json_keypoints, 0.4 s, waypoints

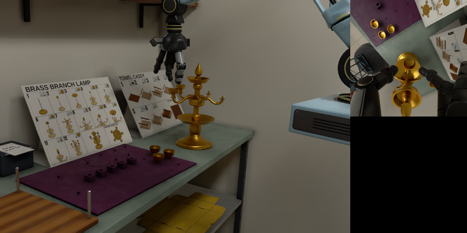R 744 99 293, -2 -4 -100, 92 -39 0, 53, tips 0 -39 176, 30 124 158, 0 37 178, -30 123 158. Camera -275 1194 476, 66 -72 -23, -73 -68 5
{"arm": {"points": [746.1, 104.1, 412.4, 710.6, 113.5, 292.5, 777.5, 85.2, 292.5], "thumb": [0.0, -39.2, 175.7], "index": [30.3, 124.1, 157.6], "middle": [0.0, 36.7, 178.0], "ring": [-30.3, 122.8, 158.4]}}

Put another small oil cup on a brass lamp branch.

{"arm": {"points": [674.8, 206.6, 329.2, 638.0, 207.1, 209.2, 711.0, 201.0, 209.2], "thumb": [0.0, -39.0, 175.7], "index": [30.3, 124.0, 157.8], "middle": [0.0, 36.9, 178.0], "ring": [-30.3, 123.9, 157.2]}}
